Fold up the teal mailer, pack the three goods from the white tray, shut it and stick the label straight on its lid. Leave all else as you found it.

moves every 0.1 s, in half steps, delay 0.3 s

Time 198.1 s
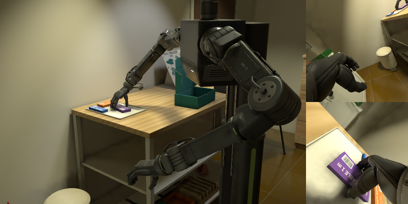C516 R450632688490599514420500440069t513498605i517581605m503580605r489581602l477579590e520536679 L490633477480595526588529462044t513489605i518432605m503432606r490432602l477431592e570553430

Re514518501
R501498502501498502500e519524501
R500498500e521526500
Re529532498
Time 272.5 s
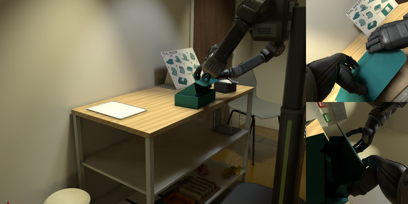C516 R582605735424562521436435460051t512507605i517571605m503569605r490565603l477566591e693556751 L574597710499600502569502427057t513496604i518426605m503426605r490425602l477424591e572561618

hold
hold
L498498496
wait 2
L501500497
hold
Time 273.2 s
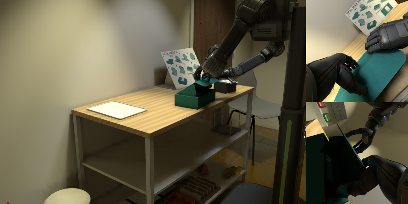C516 R582605735424562521436435460051t512506605i517571605m503569605r490565603l477566591e693556751 L574598710498600502568502427057t513496604i518426605m503426605r490425602l477424591e572561618

hold
R504488507 L501502497503500501500
R503474519 L501504497504500503500
R489452533 L501506497505500504500
R467438540500502500500t500499500i500504500m500504500r500509500l500505501 L502508499505500504500
R445444537492500493500t500498500i500505500m500505500r500510500l500510500 Lt499500500
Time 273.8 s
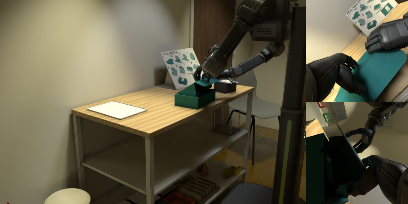C516 R582605735424562521436435460051t512506605i517571605m503569605r490565603l477566591e693556751 L574598710498600502568503427057t513496604i518426605m503426605r490425602l477424591e572561618

R430462527483500486500
R425484513474498478500l500504499
R425498504470496473500e440550448
R429508500465496469500e430550442
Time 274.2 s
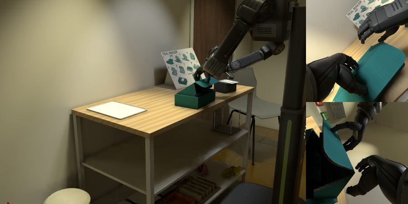C516 R578597741425563520435435461054t512506605i517572605m503572605r490571603l477572592e693554754 L574599710496600504568506427057t512496604i518426605m503426605r490425602l477424591e572561617

R430512497462496468500
R431514499464498467500l500499500
R429514500464498467500
R428514501464498467500l499500500
